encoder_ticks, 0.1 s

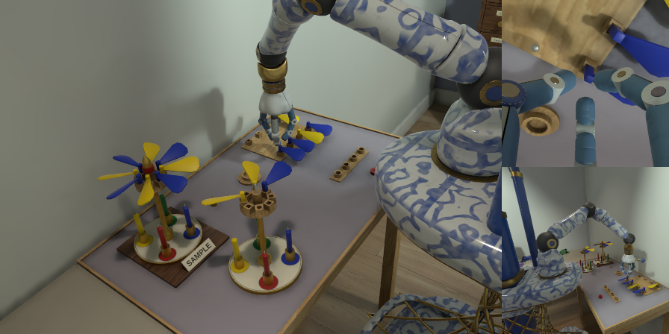R joints -31 57 -38 93 45 47 145, 562 42 66, 0 0 -100, -99 -13 0, 19, tips 0 -18 147, 15 9 147, -15 9 146. Torso joints 561. Base. Camera -210 798 761, 62 -52 -59, -69 -71 -10
1700,2694,1619,3108,2562,2578,3702,19,0,-18,147,15,9,147,-15,9,146,561,0,0,2048

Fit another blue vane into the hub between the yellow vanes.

1709,2712,1632,3105,2573,2562,3693,19,0,-17,147,15,9,147,-14,9,147,561,0,0,2048
